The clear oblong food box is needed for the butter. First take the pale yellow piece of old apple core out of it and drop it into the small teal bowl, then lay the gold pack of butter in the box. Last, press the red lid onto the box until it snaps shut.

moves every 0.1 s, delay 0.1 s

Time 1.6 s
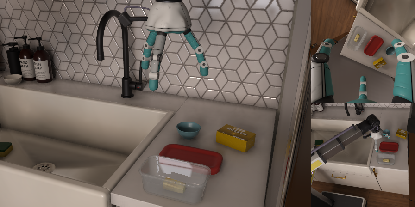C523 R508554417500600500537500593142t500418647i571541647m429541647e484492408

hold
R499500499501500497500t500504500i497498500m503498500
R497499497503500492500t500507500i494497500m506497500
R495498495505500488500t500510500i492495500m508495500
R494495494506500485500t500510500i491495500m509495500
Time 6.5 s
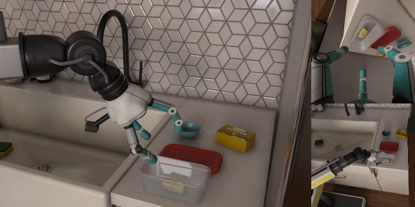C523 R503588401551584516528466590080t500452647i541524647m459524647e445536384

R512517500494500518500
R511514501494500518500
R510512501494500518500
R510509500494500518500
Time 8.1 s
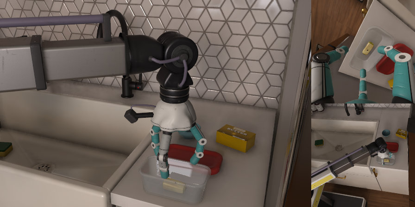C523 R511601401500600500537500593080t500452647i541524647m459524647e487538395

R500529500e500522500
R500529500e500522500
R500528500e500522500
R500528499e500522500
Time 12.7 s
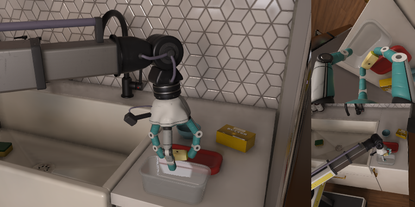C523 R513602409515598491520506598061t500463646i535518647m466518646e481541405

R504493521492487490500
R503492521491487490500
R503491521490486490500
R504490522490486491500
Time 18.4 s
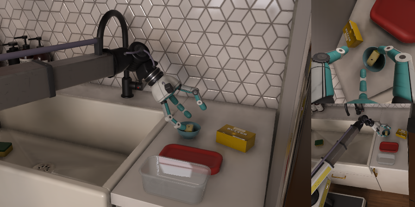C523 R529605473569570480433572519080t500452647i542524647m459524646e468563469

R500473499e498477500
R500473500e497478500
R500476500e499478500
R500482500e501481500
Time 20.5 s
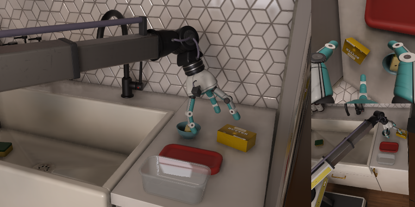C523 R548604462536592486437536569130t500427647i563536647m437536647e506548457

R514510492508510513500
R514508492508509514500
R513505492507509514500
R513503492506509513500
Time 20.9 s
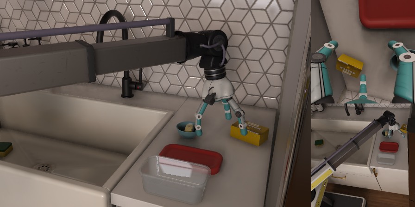C523 R553608459518598493442517580130t500427647i563536647m437536647e519548452

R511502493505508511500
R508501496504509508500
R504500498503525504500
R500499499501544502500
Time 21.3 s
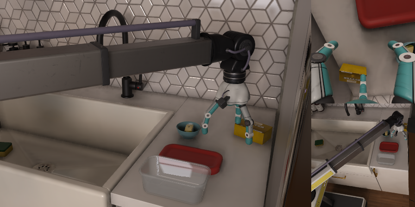C523 R557610456502600499453501588130t500427647i563536647m437536647e533548446

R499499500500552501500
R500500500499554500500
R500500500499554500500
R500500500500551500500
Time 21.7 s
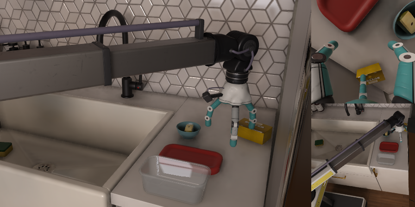C523 R557609456500600500533500594130t500427647i563536647m437536647e534548446

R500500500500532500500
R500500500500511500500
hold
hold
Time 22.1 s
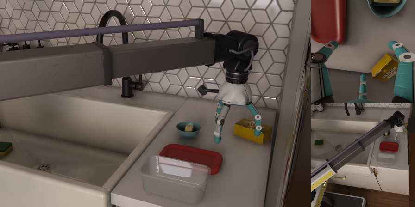C523 R557609456500600500566500575130t500427647i563536647m437536647e534548446

R510500507502500499500
R521500515503501497500
R528500520504501496500
R529499522505501495500
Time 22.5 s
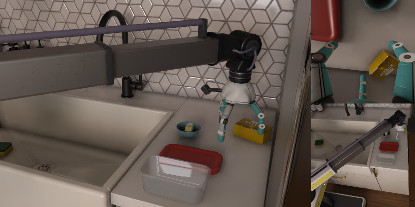C523 R561609459502600502567497574130t500427647i563536647m437536647e537548448

R525499518505501496500
R519499513504501497500
R510499507
hold
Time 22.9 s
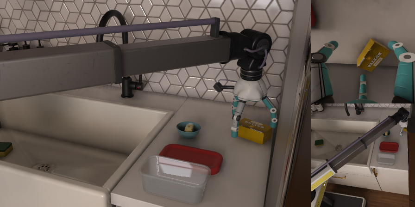C523 R572609467508599509567488573130t500427647i563536647m437536647e545548452

hold
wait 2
R500500500
R500501500
R500502500
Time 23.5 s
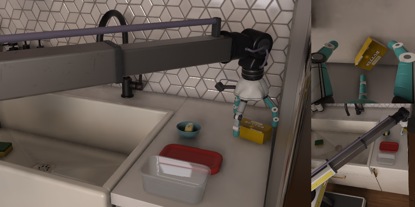C523 R573609468508599509567488573130t500427647i563536647m437536647e545548452

R500502500
R500502500
R500503499
R500504499
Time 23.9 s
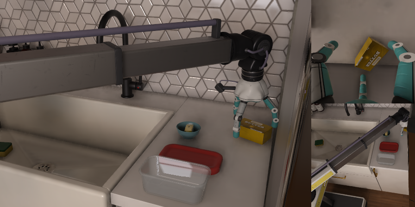C523 R573610468508599509567488573130t500427647i563536647m437536647e545549452

R500504500
R500504500
R500504500
R500505500
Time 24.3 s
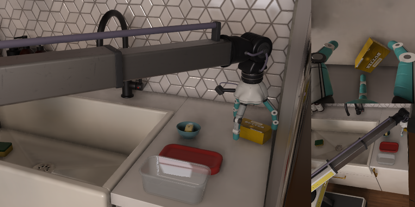C523 R573612468508599509567488573130t500427647i563536647m437536647e545551452

R500505500
R500505500
R500504500
R500504500
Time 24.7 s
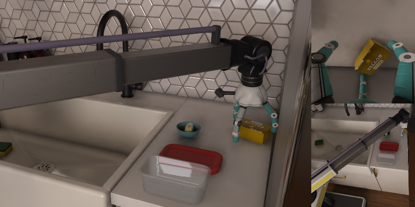C523 R573614468508599509567488573130t500427647i563536647m437536647e545553452

R500504500
R500504500
R500504500
R499503500
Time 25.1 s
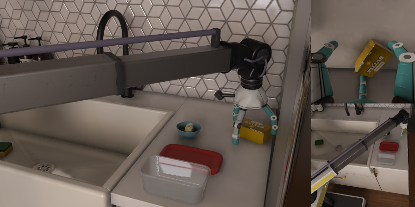C523 R573616468508599509567488573130t500427647i563536647m437536647e545555452

R499502499
R500502499
hold
hold
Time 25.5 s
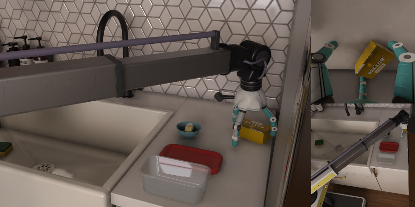C523 R573617468508599509567488573130t500427647i563536647m437536647e545556452

hold
R500500500
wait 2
Rt500504500i498499500m502498500
Rt500508500i495497500m505497500
Rt500510500i493496500m508495500
Ri497498500m504498500
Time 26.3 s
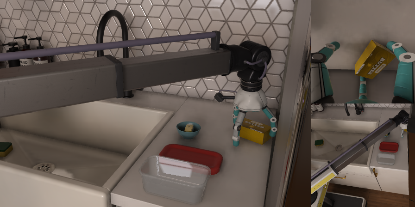C523 R573617468508599509567488573121t500432647i560534647m441534647e545556452

Rt500499500i497498500m501500500
Rt500498500i497498500m499501500
Rt500500499
Rt500503500i501501500
Ri496498501m505497501
Rt500507501i488494501m513493501
R500500500t500513501i480489500m521488501
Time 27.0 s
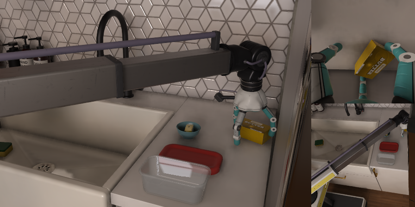C523 R573617468508599509567488573114t500437647i556532647m442533647e545556452

Rt500514500i478488499m523488500
Rt500509500
Ri479493500
Rt500487499i500504499m502503499
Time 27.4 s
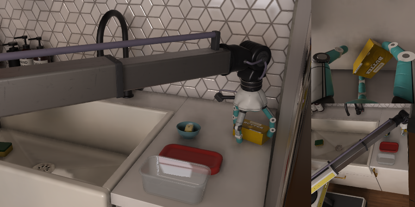C523 R573617468508599509567488573098t500451647i555525647m444527647e545556452

Ri500505499m502504499
Ri500506499m503504499
Ri497505500m504504500
Ri496505500m505503500
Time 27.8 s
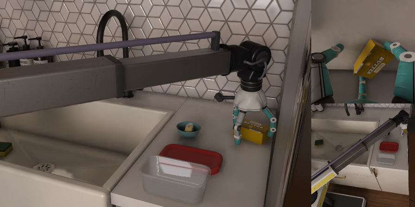C523 R573617468508599509567488573110t500439646i557529646m444530646e545556452

Ri495503501
Ri494502501m505501501
Ri494500501m506500501
Ri493499501m506499501
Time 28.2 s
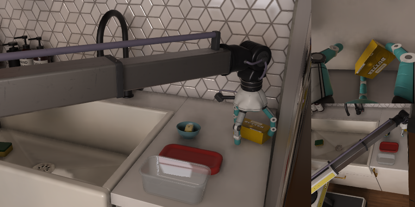C523 R573617468508599509567488573112t500439646i556534646m444533646e545556452

Ri493498501m507498501
Ri492498501
R500498500i492497501m507498501
R500492500i491497501m508497501e500493500
R500484500i491497501e500484500
R500476500i491497500m509497500e499480500
R500472500e499478499
